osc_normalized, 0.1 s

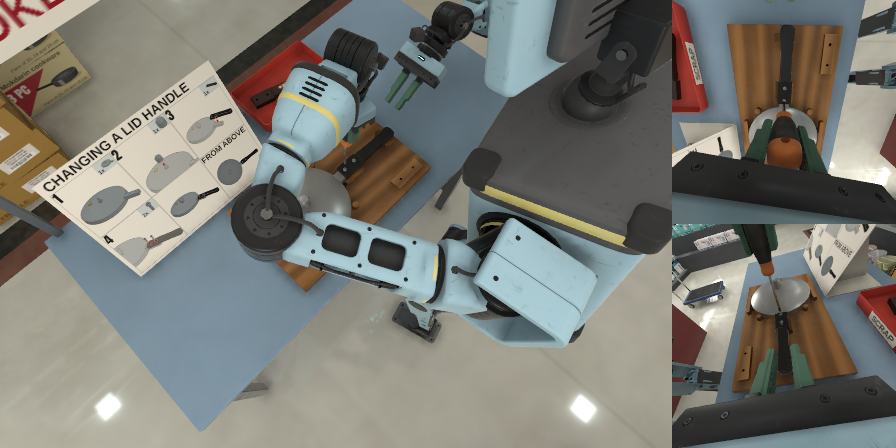R 380 -102 127, 13 83 -54, 99 -16 0, 20. L 404 71 204, 0 1 -100, -92 39 0, 33. Base. Camera 147 487 952, 20 -29 -94, -83 -56 0

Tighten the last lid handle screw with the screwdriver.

[0.000, 0.000, 0.000, 0.000, 0.000, 0.000, 0.64, 0.002, -0.020, 0.000, 0.006, -0.002, 0.338, 0.99, 0.000, 0.000, 0.000]
